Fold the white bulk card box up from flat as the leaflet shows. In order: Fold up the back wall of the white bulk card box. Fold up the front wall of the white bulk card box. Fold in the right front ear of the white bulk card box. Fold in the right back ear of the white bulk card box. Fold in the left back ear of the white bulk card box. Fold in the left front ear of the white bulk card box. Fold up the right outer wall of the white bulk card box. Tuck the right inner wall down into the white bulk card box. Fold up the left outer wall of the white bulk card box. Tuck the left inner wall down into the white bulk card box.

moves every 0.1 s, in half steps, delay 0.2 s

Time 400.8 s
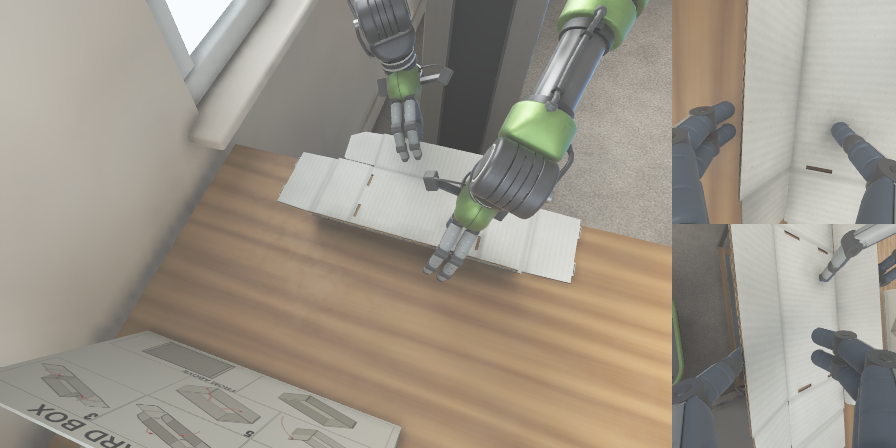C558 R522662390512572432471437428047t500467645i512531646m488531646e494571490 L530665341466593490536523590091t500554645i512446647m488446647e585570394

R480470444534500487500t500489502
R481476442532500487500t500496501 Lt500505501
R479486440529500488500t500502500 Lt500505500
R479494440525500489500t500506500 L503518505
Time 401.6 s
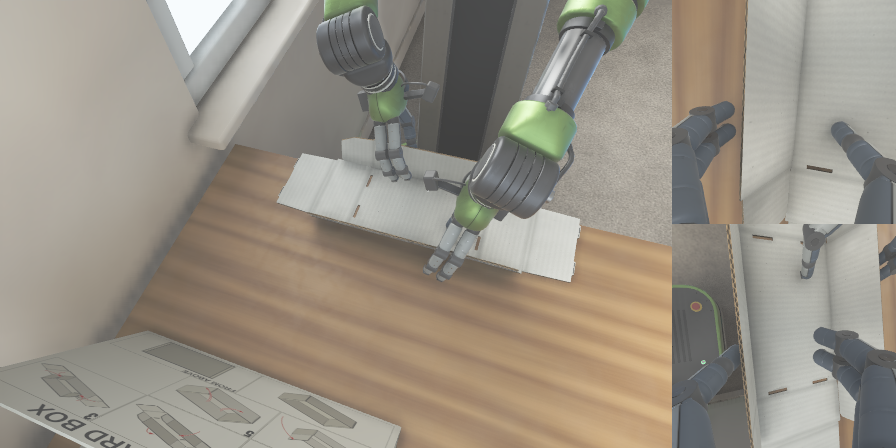C558 R517656376523587457465467412064t500455646i512536646m488535647e501575466 L530665341466593490536523590091t500555646i512446647m488446647e585569394

R486520464t500511500
R491514475504500499500 Lt500506499
R495510485t500509499
R499504494t500508499
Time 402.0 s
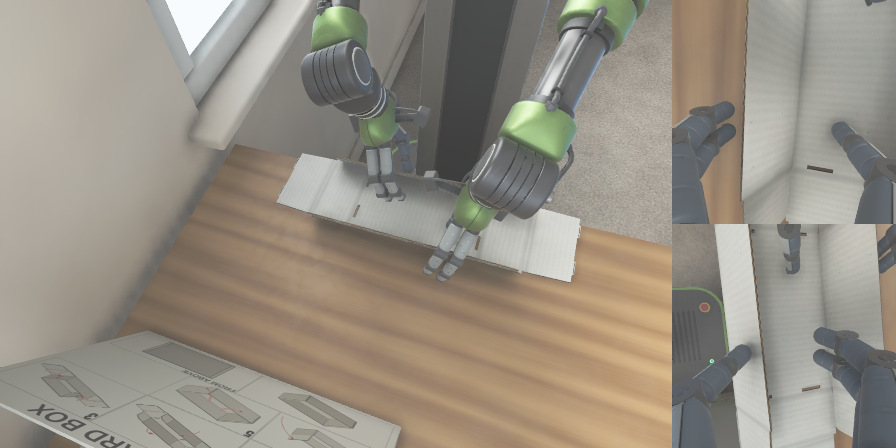C558 R514658369526590465464475410058t500461646i512536646m488535647e500575454 L530665341466593490536523590092t500555646i512446647m488446647e585569394

R507492514
R515482534
R524482557500500500500
R525492571502500500500
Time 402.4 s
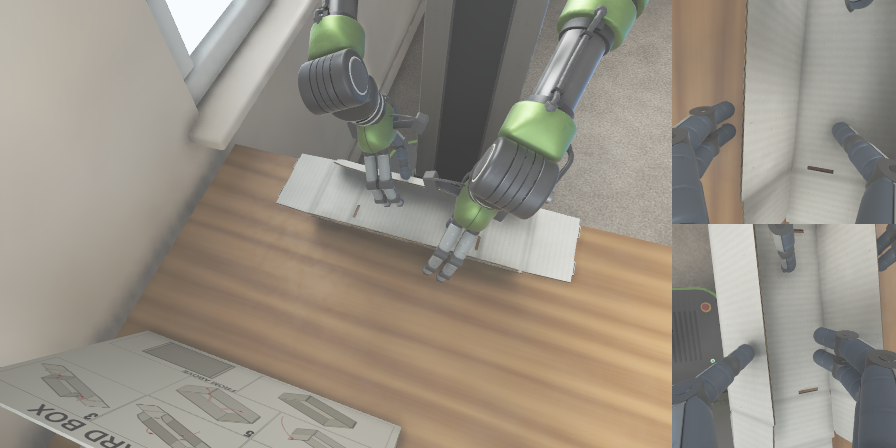C558 R514659368527590466464477410055t500464646i512536646m488535647e500575452 L530665341466593490536523590092t500555645i512446647m488446647e585569394

R500514588508502502500t500501500
R467532597512502503500t500499500
R430538590514502501500t500498500
R404534578517500498500t500495500
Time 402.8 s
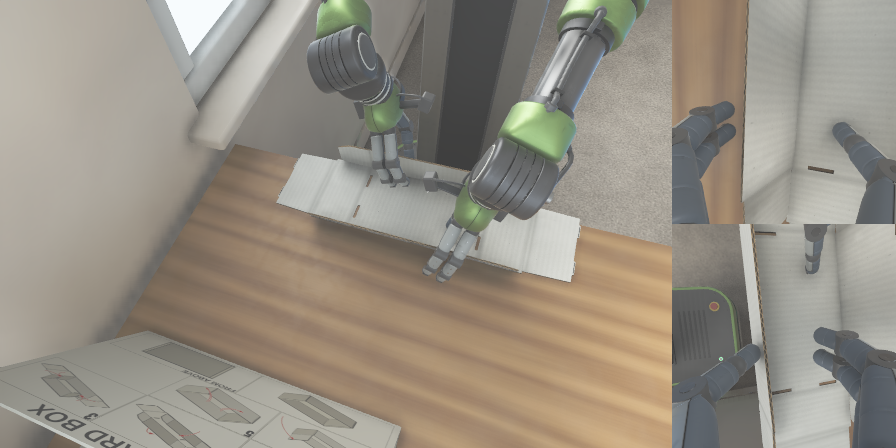C558 R516657378526591467464478410049t500469645i512536646m488535647e500575462 L530665341466593490536523590092t500556645i512446647m488446647e585570394

R391528561517500496500t500495500
R392524549518500494500 Lt500506501
R421516533
R455508518509500498500
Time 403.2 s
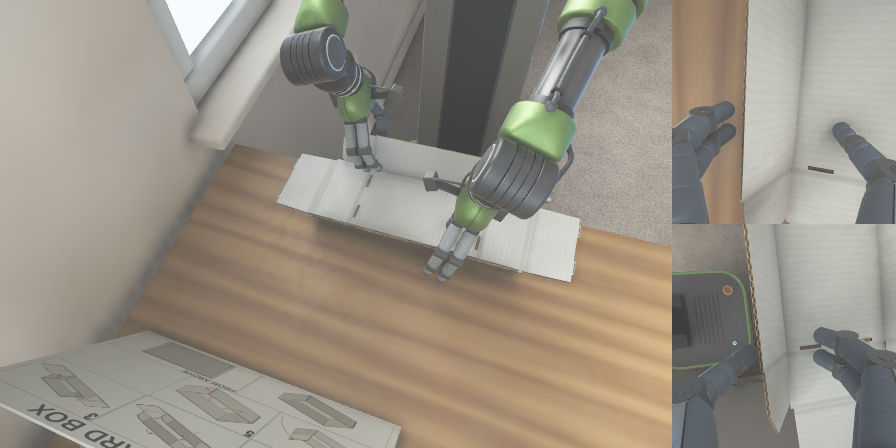C558 R503663391527593474463485408053t500465645i512536646m488535647e502575466 L530665341466593490536523590092t500555645i512446647m488446647e585570394

hold
hold
hold
R500500500 Lt500506499
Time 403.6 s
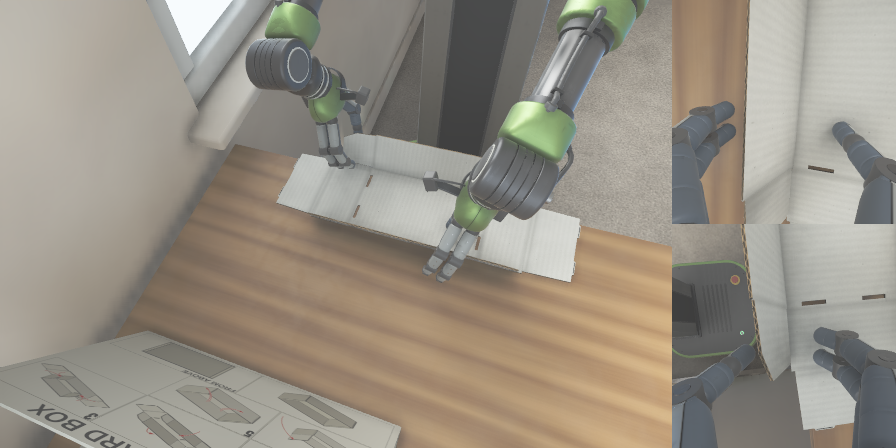C558 R493665395529594480463491408055t500464645i512536646m488535647e501575463 L530665341466594490537523590092t500556646i512446647m488446647e585569394

R497500495
R485500468500498502500
R471500438500496502500
R470498419
R479498415500498500500 Lt500506499
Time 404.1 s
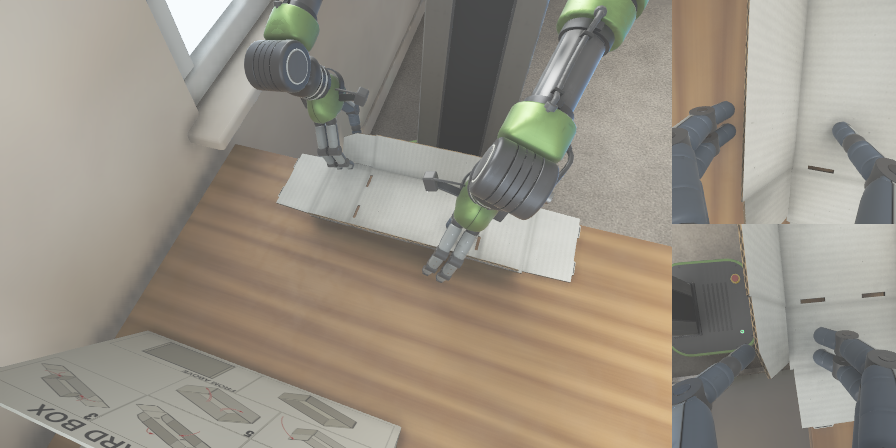C558 R492665393528594480463491407055t500464645i512536646m488535647e499575459 L530665341466593490536523590092t500556646i512446647m488446647e585569394

R498498421
R521498429t500501501
R550500446
R575502460 Lt500505500
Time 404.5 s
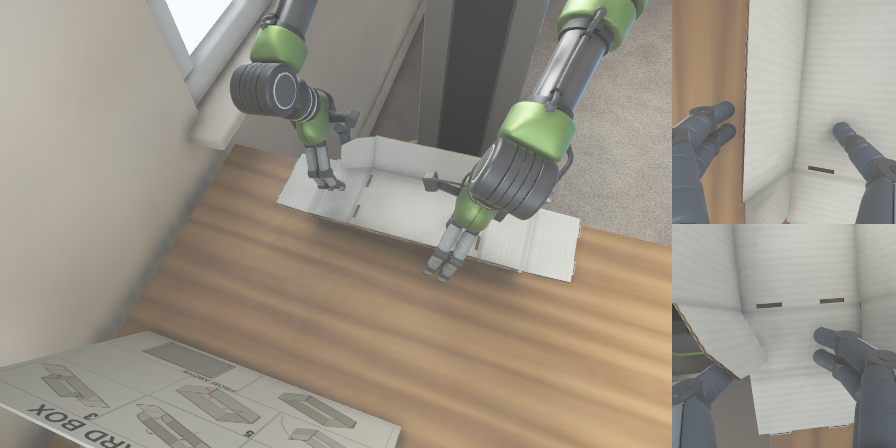C558 R489665382529594480464491407057t500462645i512536646m488535647e496574449 L530665341466593490537523590093t500556645i512446647m488446647e585569394

R591506480
R594508495
R574508507
R552504514
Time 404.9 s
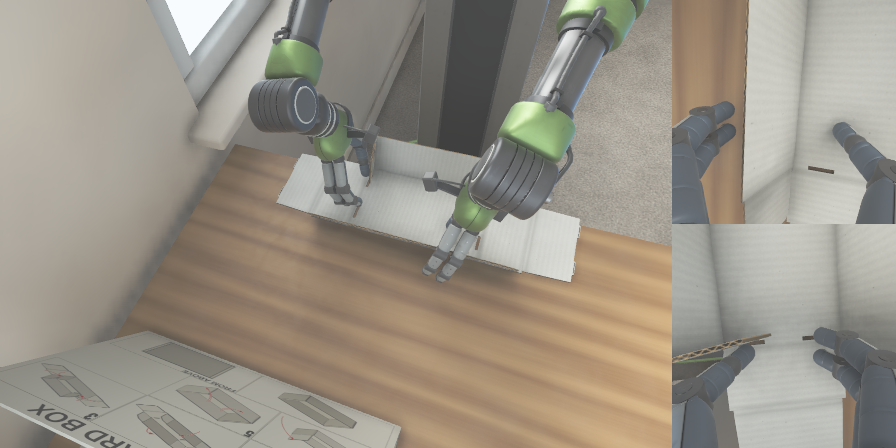C558 R498665374528594480464491407055t500463646i512536646m488535647e496574444 L530665341466593490537523590092t500556645i512446647m488446647e585570394

R526502512
R506502508t500499499
R473500500 Lt500505501
R442500495t500498499
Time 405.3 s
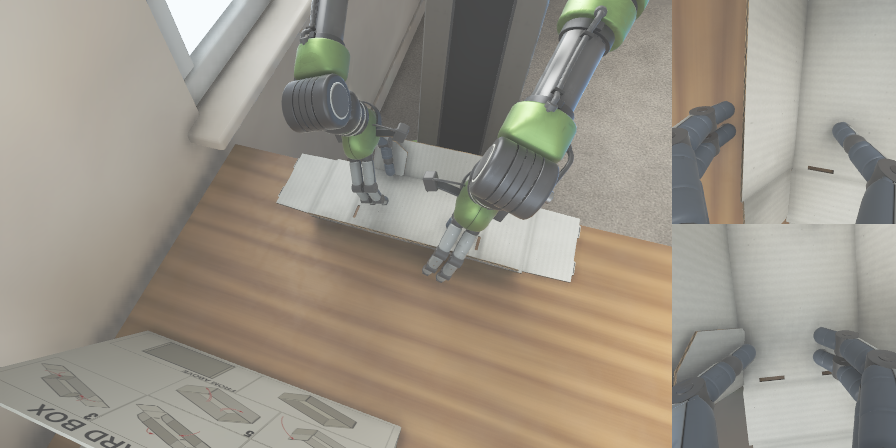C558 R508666375528594480464491407054t500464646i512536646m488535647e498574447 L530665341466593490536523590092t500555645i512446647m488446647e585570394

R418498491t500498500
R407498493 Lt500506500
R392498506500496502500
R379500517497490503500
